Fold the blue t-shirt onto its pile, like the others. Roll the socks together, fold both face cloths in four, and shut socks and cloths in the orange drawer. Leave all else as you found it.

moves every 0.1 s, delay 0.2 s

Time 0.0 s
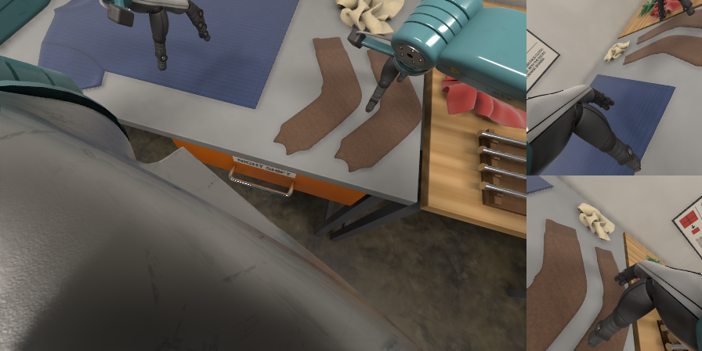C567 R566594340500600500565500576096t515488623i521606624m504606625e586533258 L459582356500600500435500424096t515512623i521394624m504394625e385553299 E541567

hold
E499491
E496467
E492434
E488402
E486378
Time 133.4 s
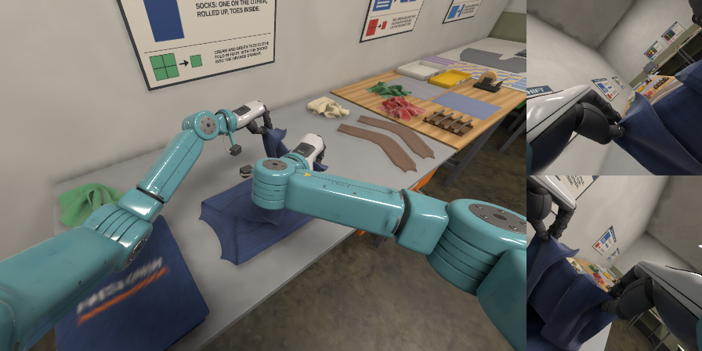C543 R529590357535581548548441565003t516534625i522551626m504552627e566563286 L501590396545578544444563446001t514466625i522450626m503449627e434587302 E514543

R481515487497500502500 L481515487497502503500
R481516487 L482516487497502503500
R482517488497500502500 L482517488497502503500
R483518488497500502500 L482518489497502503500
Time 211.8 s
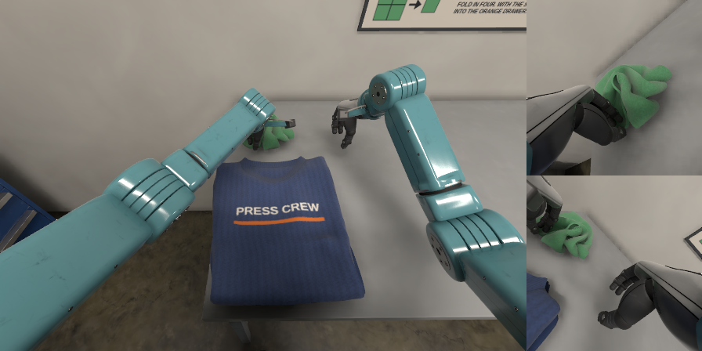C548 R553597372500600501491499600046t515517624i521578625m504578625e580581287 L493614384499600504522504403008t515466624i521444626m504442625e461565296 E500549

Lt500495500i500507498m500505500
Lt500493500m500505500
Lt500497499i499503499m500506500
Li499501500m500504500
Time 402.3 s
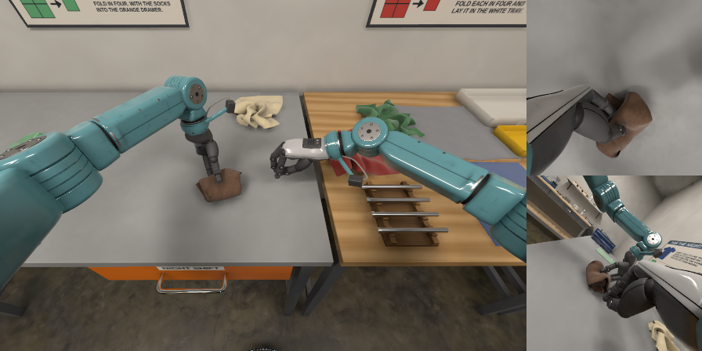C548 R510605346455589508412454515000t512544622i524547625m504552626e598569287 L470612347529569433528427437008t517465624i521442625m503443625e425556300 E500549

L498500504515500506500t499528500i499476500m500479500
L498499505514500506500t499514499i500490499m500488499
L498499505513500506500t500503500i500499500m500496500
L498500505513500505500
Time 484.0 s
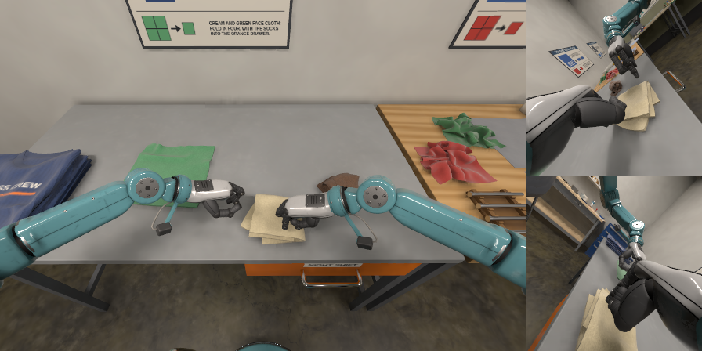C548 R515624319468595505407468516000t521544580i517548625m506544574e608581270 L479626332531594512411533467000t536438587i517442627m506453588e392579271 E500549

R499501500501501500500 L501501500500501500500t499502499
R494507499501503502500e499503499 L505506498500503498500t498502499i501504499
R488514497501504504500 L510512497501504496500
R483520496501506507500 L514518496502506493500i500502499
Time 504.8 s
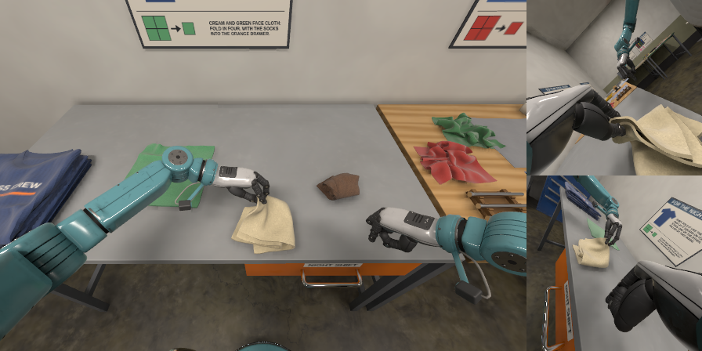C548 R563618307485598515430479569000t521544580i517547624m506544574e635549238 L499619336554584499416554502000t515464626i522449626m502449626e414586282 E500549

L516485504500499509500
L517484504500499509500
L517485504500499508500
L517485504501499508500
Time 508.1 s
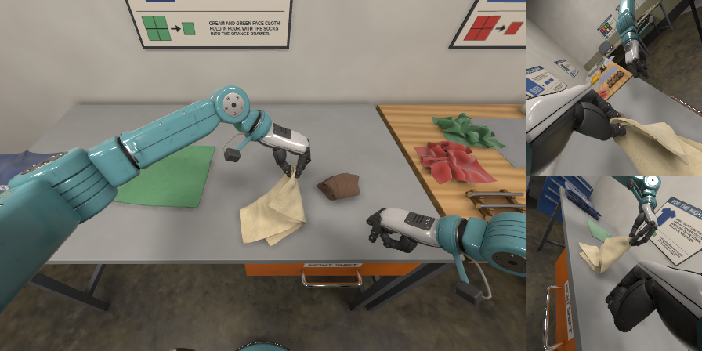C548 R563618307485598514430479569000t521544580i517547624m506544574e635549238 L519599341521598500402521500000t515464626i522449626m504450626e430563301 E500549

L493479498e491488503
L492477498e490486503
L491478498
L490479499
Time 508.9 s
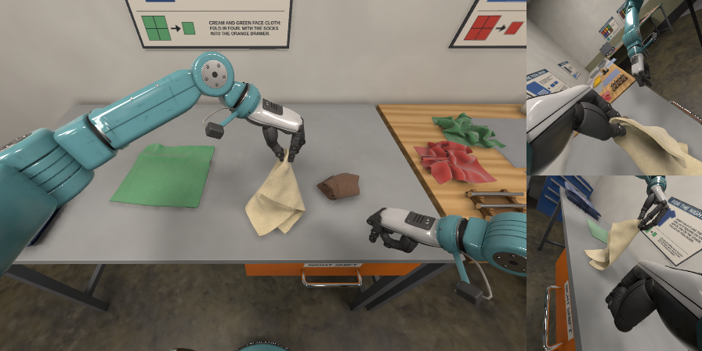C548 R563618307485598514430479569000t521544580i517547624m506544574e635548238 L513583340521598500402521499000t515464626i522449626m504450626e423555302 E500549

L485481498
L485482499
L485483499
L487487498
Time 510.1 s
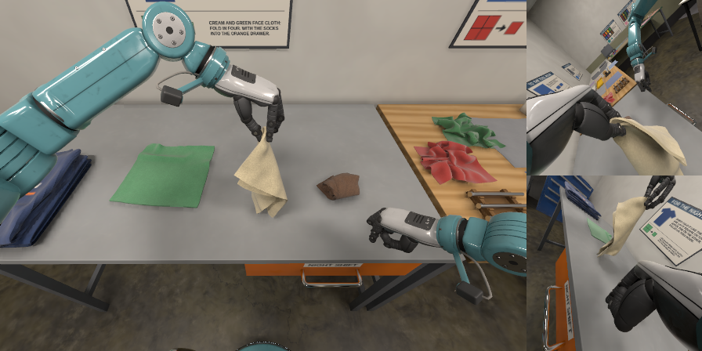C548 R563618307485598514430479569000t521544580i517547624m506544574e635548238 L502569339521598500402521500000t515464626i522449626m504450626e415549300 E500549

hold
hold
hold
hold
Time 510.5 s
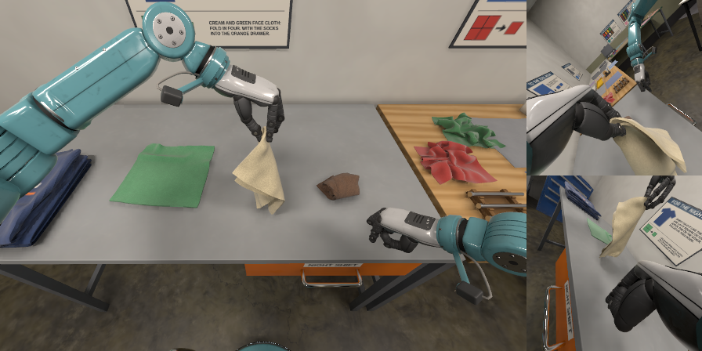C548 R563618307485598514430479569000t521544580i517547624m506544574e635548238 L502569339521598500402521500000t515464626i522449626m504450626e415549301 E500549

hold
hold
hold
hold
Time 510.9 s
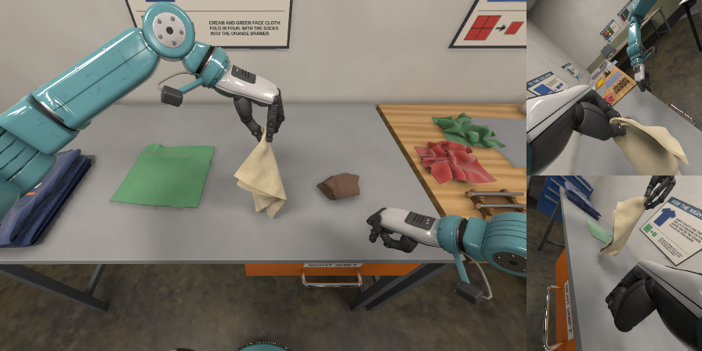C548 R563618307485598514430479569000t521544580i517547624m506544574e635548238 L502569339521598500402521500000t515464626i522449626m504450626e415549301 E500549

hold
hold
hold
hold
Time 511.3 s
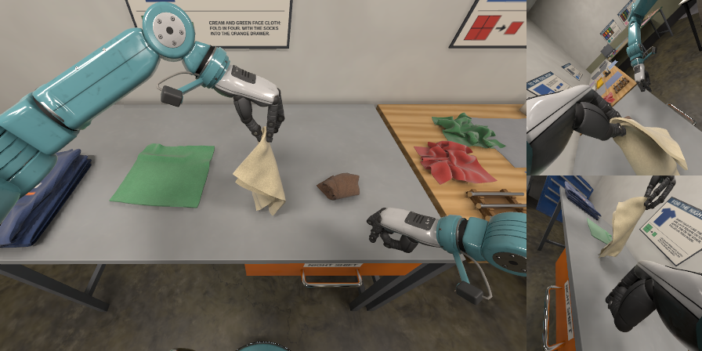C548 R563618307485598514430479569000t521544580i517547624m506544574e635548238 L502569339521598500402521500000t515464626i522449626m504450626e415549301 E500549

hold
hold
hold
hold
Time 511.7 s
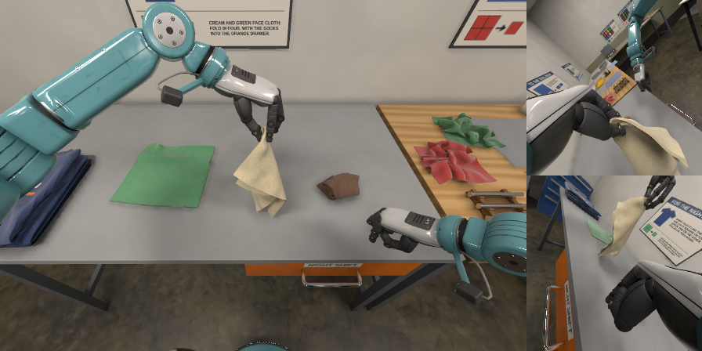C548 R563618307485598514430479569000t521544580i517547624m506544574e635548238 L502569339521598500402521500000t515464626i522449626m504450626e415549301 E500549

hold
hold
hold
hold
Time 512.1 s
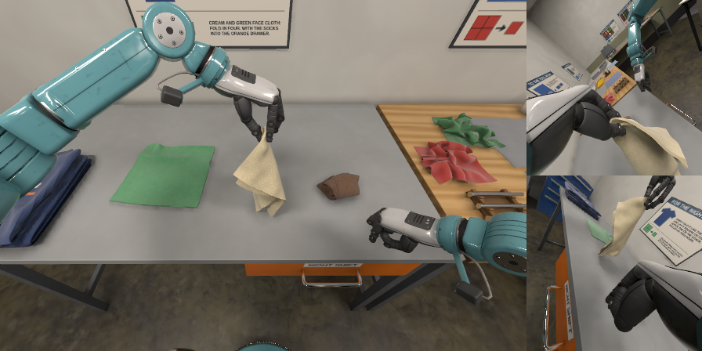C548 R563618307485598514430479569000t521544580i517547624m506544574e635548238 L502569339521598500402521500000t515464626i522449626m504450626e415549301 E500549

hold
L501499498500497500500
L501498495500494500500
L502497492500491500500e488495496
L503495491500488500500
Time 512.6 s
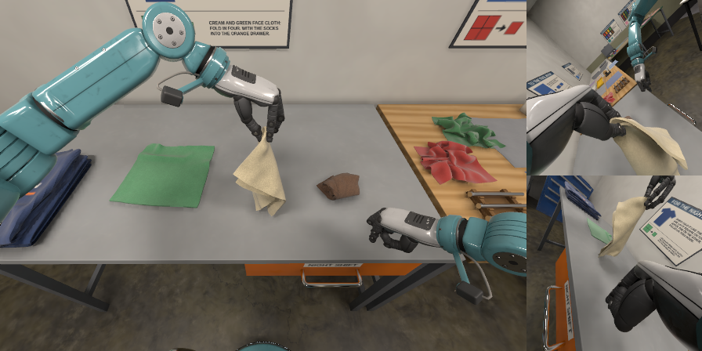C548 R563618307485598514430479569000t521544580i517547624m506544574e635548238 L502569338521598500402521497000t515464626i522449626m504450626e414549300 E500549

L503495491501487499500
L503496490501487499500
L503497490500487500500
L503496490500487500500
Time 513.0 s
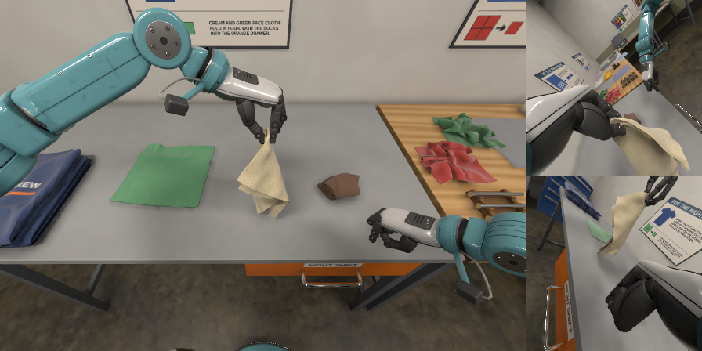C548 R563618307485598514430479569000t521544580i517547624m506544574e635548238 L503567335521598505404522480000t515464626i522449626m504450626e409547298 E500549

L503496491500487499500
L503498491500487499500
L503499491500487500500i496528485
L503498491500487500500
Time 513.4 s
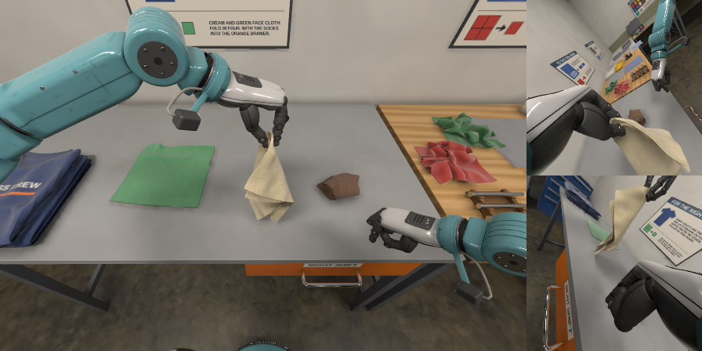C548 R563618307485598514430479569000t521544580i517547624m506544574e635548238 L504566331521598508409522464000t514464626i522449626m504450626e407545298 E500549

L504499490500488500500
L503500490500487500500
L503500491499487500500
L504500491499487500500
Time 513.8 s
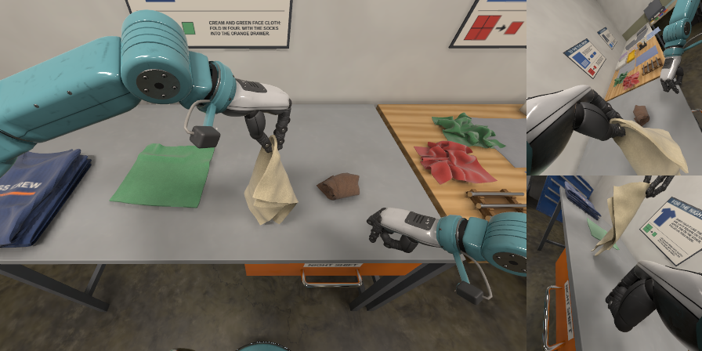C548 R563618307485598514430479569000t521544580i517547624m506544574e635548238 L506565327519597512418523448000t514464626i522450626m504449626e407544298 E500549

L504500491500487501500
L503500491500487501500
L503501491500487500500e512493505
L503501491500487500500
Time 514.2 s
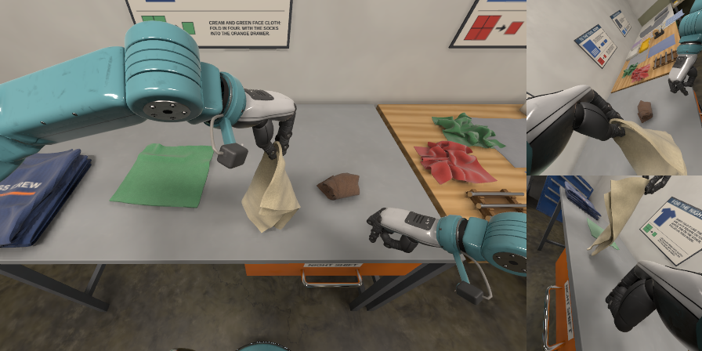C548 R563618307485598514430479569000t521544580i517547624m506544574e635548238 L507565323516598516431522431000t513464626i522450626m504449626e412543300 E500549

L503501491499487501500
L504502491499487501500
L504502492500487501500
L503501492500488501500
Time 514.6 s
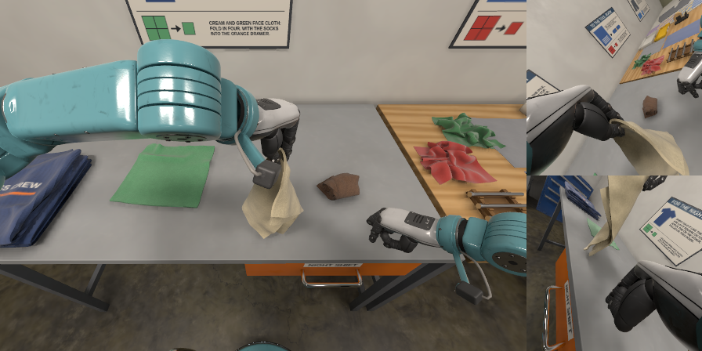C548 R563618307485598514430479569000t521544580i517547624m506544574e635548238 L508566319512598517445521419000t513464626i521450625m504449626e419540303 E500549

L502501493500490500500
L502502495500493500500
hold
hold
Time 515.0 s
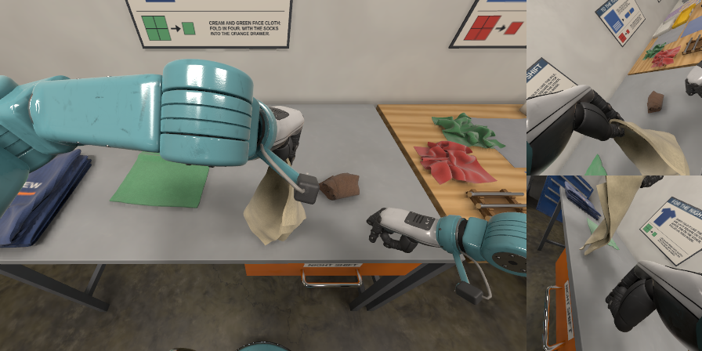C548 R563618307485598514430479569000t521544580i517547624m506544574e635548238 L509567316509598519459521411000t512464626i521451625m504449626e425540304 E500549

hold
hold
hold
hold
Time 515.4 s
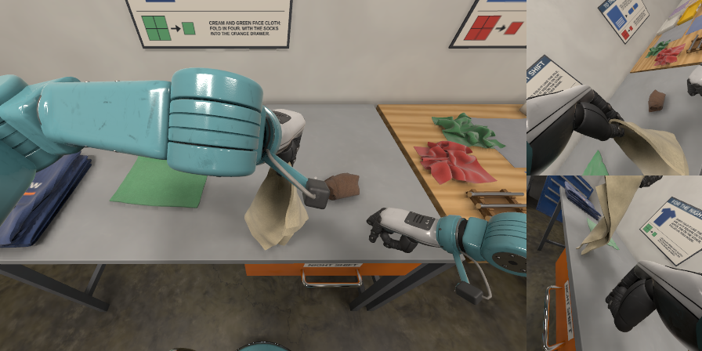C548 R563618307485598514430479569000t521544580i517547624m506544574e635548238 L510567316509598519460521411000t512464626i521451625m504449626e426540305 E500549

hold
hold
hold
L500500500500499500500
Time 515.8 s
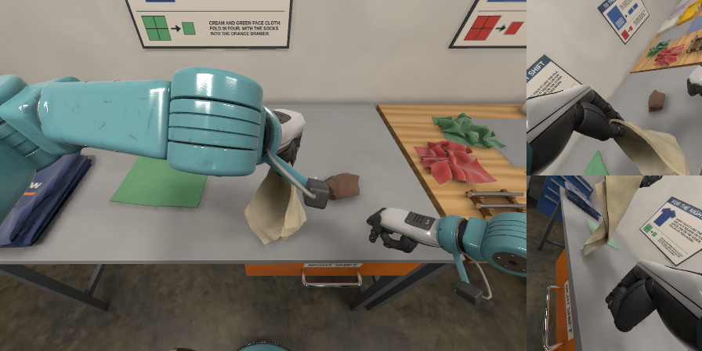C548 R563618307485598514430479569000t521544580i517547624m506544574e635548238 L510567316509598519460521411000t512464626i521451625m504449626e426540305 E500549

hold
hold
hold
hold
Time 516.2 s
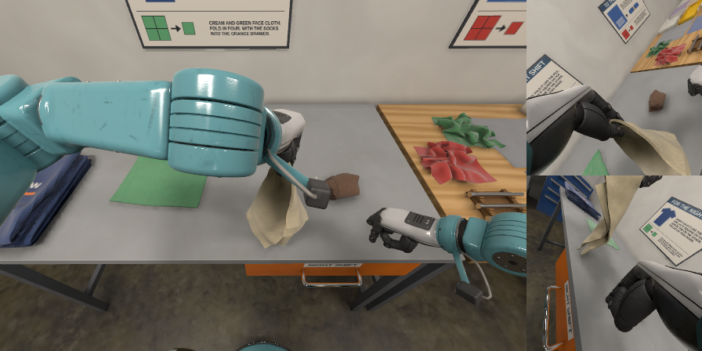C548 R563618307485598514430479569000t521544580i517547624m506544574e635548238 L509567316508598519461521410000t512464626i521451625m504448626e426540305 E500549

hold
hold
hold
hold
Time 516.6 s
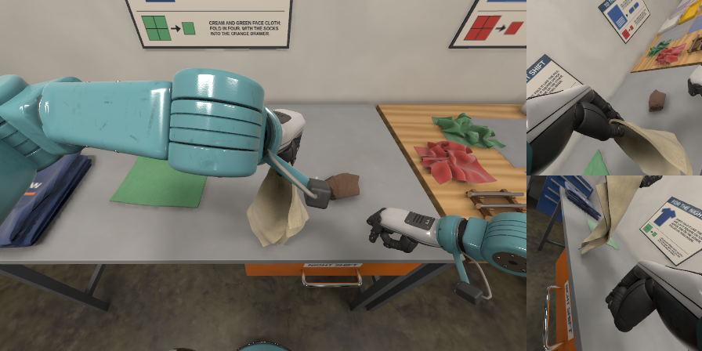C548 R563618307485598514430479569000t521544580i517547624m506544574e635548238 L510567316508598519461521410000t512464626i521451625m504448626e426540305 E500549

hold
hold
hold
hold
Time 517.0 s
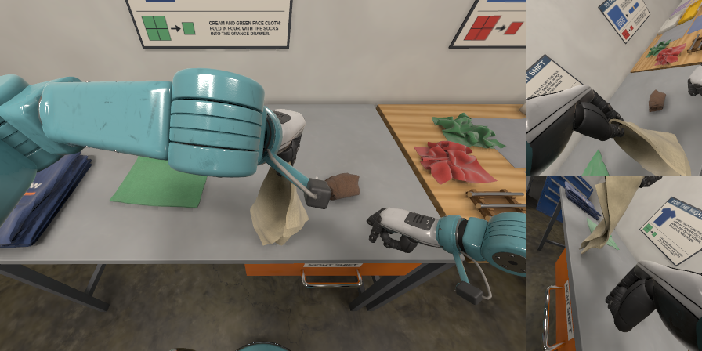C548 R563618307485598514430479569000t521544580i517547624m506544574e635548238 L510567316508598519461521410000t512464626i521451625m504448626e426540305 E500549

hold
hold
L499504504499499500500
L498508509497497501500
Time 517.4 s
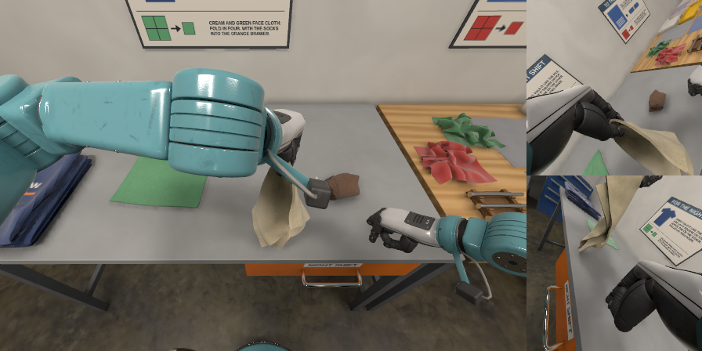C548 R563618307485598514430479569000t521544580i517547624m506544574e635548238 L510567316508598519461521410000t512464626i521451625m504448626e426540305 E500549

L497512514496494502500
L497514517496493502500
L496515519496494501500
L495514520496495501500
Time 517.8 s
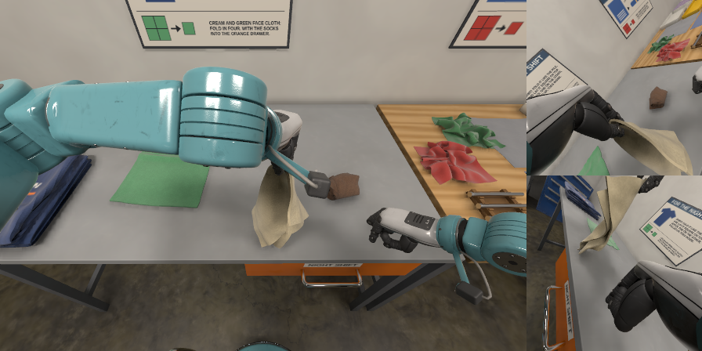C548 R563618307485598514430479569000t521544580i517547624m506544574e635548238 L509571320506599516466517408000t512464626i521451625m504448626e427542305 E500549

L494514521496496501500
L495513521496497501500
L494513521496497501500
L494513520496497501500e498503499
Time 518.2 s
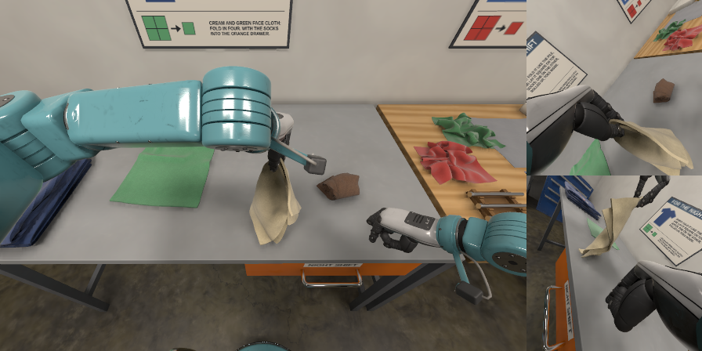C548 R563618307485598514430479569000t521544580i517547624m506544574e635548238 L506577329503599510472510405000t512464626i521451625m504448626e425545304 E500549

L494514519496497501500e499500500
L494514519496498501500e500502500
L494515519496498501500
L494515518496499501500
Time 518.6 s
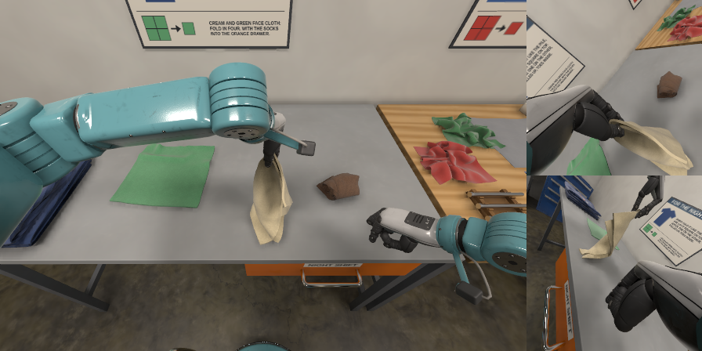C548 R563618307485598514430479569000t521544580i517547624m506544574e635548238 L504583337501600503476504403000t512464626i521451625m504448626e424546304 E500549

L494516518497499501500
L494517518497499501500
L494518517496499501500
L494517516496499501500
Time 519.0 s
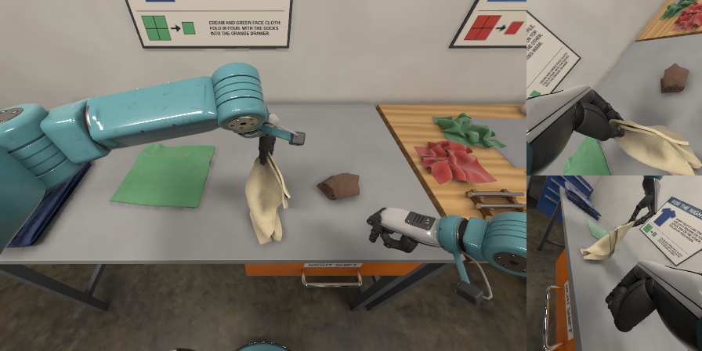C548 R563618307485598514430479569000t521544580i517547624m506544574e635548238 L501589345500600498478498403000t512464626i521451625m504448626e425549303 E500549

L494517517497499501500
L494517517497499501500
L494517517497499501500
L494517516497500500500
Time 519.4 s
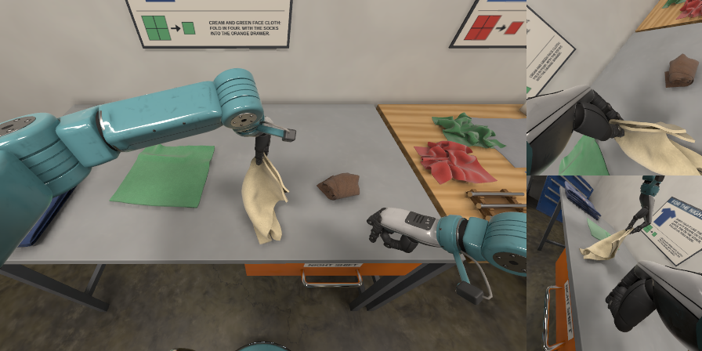C548 R563618307485598514430479569000t521544580i517547624m506544574e635548238 L499596351498600493479493403000t512464626i521451625m504448626e426551303 E500549

L494518516497500500500
L494518517497500501500
L495517517497500501500
L495517516497500500500
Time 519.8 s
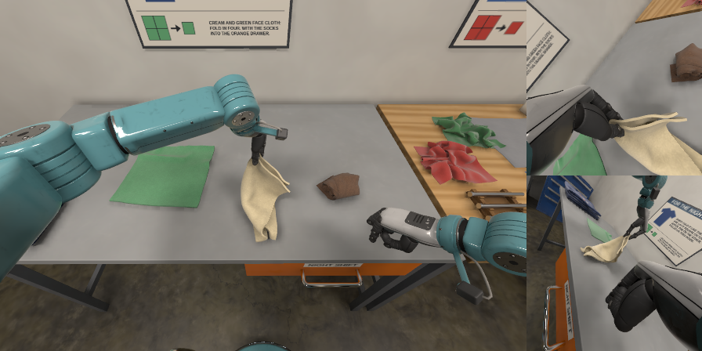C548 R563618307485598514430479569000t521544580i517547624m506544574e635548238 L496604358497599487480487403000t512464626i521451625m504448626e429554303 E500549

L496514512498500500500
L497510508
L498504504
L499501502
